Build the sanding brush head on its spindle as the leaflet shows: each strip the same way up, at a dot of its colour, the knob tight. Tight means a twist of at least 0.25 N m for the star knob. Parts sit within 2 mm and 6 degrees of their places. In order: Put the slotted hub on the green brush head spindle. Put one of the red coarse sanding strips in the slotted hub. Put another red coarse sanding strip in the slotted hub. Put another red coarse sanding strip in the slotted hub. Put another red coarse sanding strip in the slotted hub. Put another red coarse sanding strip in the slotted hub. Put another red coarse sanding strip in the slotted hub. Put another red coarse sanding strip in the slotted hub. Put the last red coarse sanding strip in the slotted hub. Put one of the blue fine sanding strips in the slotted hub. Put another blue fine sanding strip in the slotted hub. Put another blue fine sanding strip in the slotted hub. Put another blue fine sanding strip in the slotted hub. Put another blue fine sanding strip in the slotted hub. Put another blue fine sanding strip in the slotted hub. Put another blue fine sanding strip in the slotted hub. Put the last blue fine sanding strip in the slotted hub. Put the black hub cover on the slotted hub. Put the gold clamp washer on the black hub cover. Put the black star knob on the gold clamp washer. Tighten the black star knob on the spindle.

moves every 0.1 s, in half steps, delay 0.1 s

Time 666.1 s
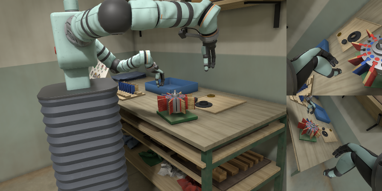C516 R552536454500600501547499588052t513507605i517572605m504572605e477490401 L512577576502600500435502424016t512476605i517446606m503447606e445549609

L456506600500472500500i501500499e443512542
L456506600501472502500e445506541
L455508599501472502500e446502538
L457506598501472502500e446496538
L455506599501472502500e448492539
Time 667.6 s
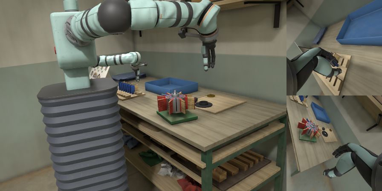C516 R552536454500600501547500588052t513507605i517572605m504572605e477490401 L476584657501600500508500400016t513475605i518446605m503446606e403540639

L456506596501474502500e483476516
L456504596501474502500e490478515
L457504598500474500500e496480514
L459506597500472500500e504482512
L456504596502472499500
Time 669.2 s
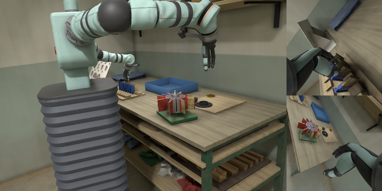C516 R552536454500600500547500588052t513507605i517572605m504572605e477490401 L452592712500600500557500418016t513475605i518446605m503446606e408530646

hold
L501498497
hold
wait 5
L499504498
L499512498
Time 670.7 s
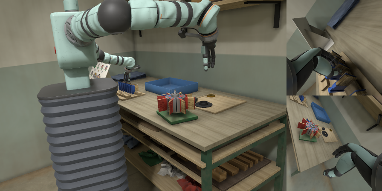C516 R552536454500600500547500588052t513507605i517572605m504572605e477490401 L452598711500600500557500418016t513475605i518446605m503446606e411532644

hold
hold
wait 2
L497498499t500494500i500504500m500506500
hold
Li500504500m500506500
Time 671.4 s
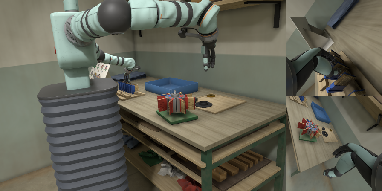C516 R552536454500600500547500588052t513507605i517572605m504572605e477490401 L452600711500600500557500418010t513472605i518449605m503450606e412533644

Lt500495499i500505500m500506499
Lt500495499m500506499
Lt500499500i500505500m500501499
Li500501499m500502499
Lt500493498i499503499m500503499
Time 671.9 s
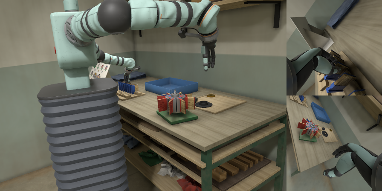C516 R552536454500600500547500588052t513507605i517572605m504572605e477490401 L452600711500600500557500418004t513470605i518453606m503453606e412533644

Lt501487495i499505497m500505498
Lt501485494i499508497
L497490499m501506497
L497480499
L499462498
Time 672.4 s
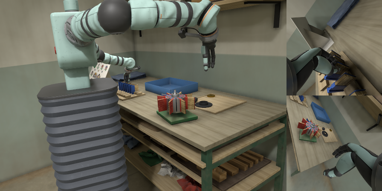C516 R552536454500600500547500588052t513507605i517572605m504572605e477490401 L452599711500600500557500418002t513468604i518453605m503454606e411532644

L498440496
L501424488500504500500e466474518
L506414477500512500500
L512420455498522501500
L521438432498532501500
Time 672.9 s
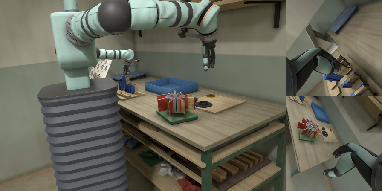C516 R552536454500600500547500588052t513507605i517572605m504572605e477490401 L453580707501600501551500414002t513468604i518453605m504454606e403527648

L526460416500538500500
L528480408500542500500
L530490403498546501500
L531494402497548499500
L533494401497548499500
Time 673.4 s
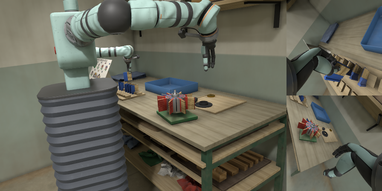C516 R552536454500600501547500588052t513507605i517572605m504572605e477490401 L462573684500600502515502401002t513468604i518453605m504454606e391525648

L532494399498548501500
L530494398498548501500
L531494400497548499500e502502499
L532494399497548499500e509504500
L532494399498548501500
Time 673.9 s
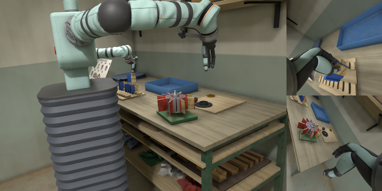C516 R552536454500600500547500588052t513507605i517572605m504572605e477490401 L471572656500600501469501405002t513468604i518453605m504454606e389527647

L532494399498548501500
L531494400497548499500
L532494399497548499500
L532494399497548499500
L532492399497548499500
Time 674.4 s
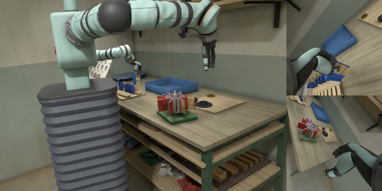C516 R552536454500600500547500588052t513507605i517572605m504572605e477490401 L481570626500600501428501431002t513468604i518453605m504454606e398533645

L532492399500548500500
L531494402500548500500
L531492402497548499500
L532492399497550499500
L531494400498550501500
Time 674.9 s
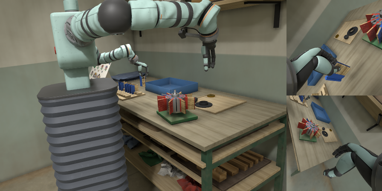C516 R552536454500600500547500588052t513507605i517572605m504572605e477490401 L490569602500600501406501465002t513468604i518453605m504454606e409538641

L531494400498548501500
L531492402499548498500
L533492401499548498500
L531492400498548501500
L531492400498548501500
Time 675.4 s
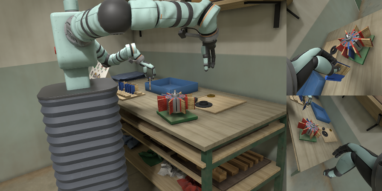C516 R552536454500600500547500588052t513507605i517572605m504572605e477490401 L499568574500600501401500511002t513468604i518453605m504454606e427541633

L531492402497548499500
L531492402497548499500
L531492402499548498500
L530492403499546498500
L527492411497544499500
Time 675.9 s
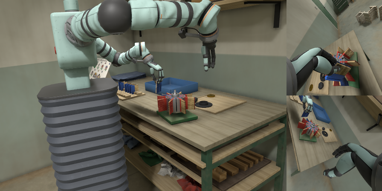C516 R552536454500600501547500588052t513507605i517572605m504572605e477490401 L510567544500600501418500557002t513468604i518453605m504454606e451539618

L523498424497538499500
L517506443499528498500
L510514463499518498500
L502520483
L500514496498504501500t501488496m500507497
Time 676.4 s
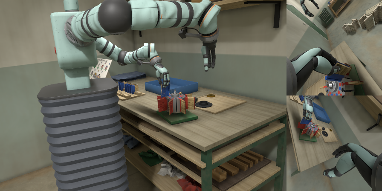C516 R552536454500600501547500588052t513507605i517572605m504572605e477490401 L514570530501600501433500574002t513468604i518453605m504454606e458538608

L498506501500502500500
hold
hold
hold
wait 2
L496496505
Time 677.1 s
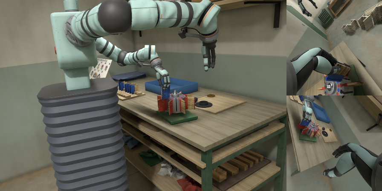C516 R552536454500600501547500588052t513507605i517572605m504572605e477490401 L515571530500600501433500574002t513469604i518453605m503455606e458538608

hold
hold
hold
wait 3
L496496502499502498500
L496496502500506496500
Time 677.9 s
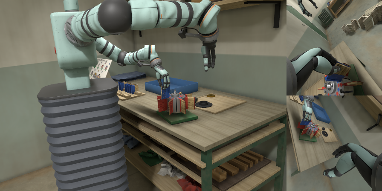C516 R552536454500600501547500588052t513507605i517572605m504572605e477490401 L514571531501600501433500575002t513469604i518453605m503455606e458538608

L497498504502508495500
L497500504501510493500
L496498502499510494500
L496498502500508496500
L496498502
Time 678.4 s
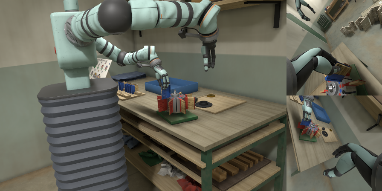C516 R552536454500600501547500588052t513507605i517572605m504572605e477490401 L514571531506600501440503580002t513469604i518453605m503455606e457538609

hold
hold
hold
Lt500487495
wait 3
L498498501501500497500
L498502501
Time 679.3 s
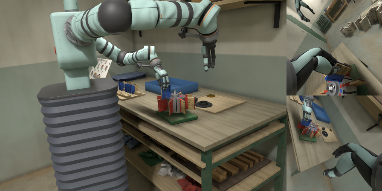C516 R552536454500600501547500588052t513507605i517572605m504572605e477490401 L514571531506600501441503580002t513468604i518453605m503454606e457538610

L496506502
L496508502
L496508502
L498510501
L498508501
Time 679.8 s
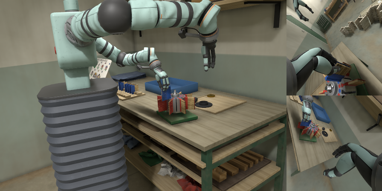C516 R552536454500600501547500588052t513507605i517572605m504572605e477490401 L514574531507600501441503580002t513468604i518453605m503454606e456539609

L496504502
hold
hold
L498496501
hold
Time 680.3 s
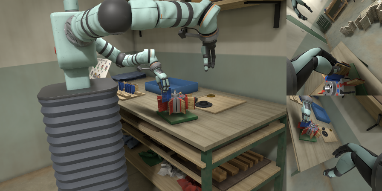C516 R552536454500600501547500588052t513507605i517572605m504572605e477490401 L514575531507600501441503580002t513468604i518453605m503454606e455540609

L498504501
L496516502
L496530502
L498540501
L498542501
